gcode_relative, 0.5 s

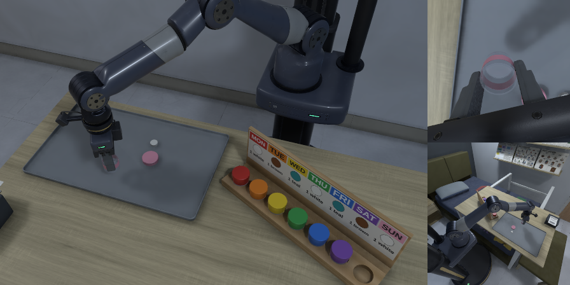R 579 -371 77, 0 0 -100, -84 -54 -1, 40. Base. Camera 1119 117 871, -63 -24 -74, -34 94 -1

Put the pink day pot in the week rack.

G91 G1 X1.8 Y13.2 Z16.8 A0.0 B0.0 C0.0 S35.4
